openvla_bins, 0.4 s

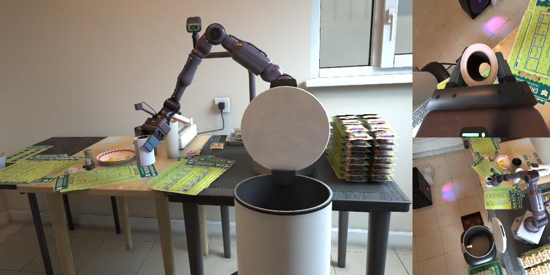R -221 27 1146, -51 79 -34, -69 -14 71, 52. Camera 460, -7 -96 -26

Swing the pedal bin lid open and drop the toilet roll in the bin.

175 122 67 126 78 113 116
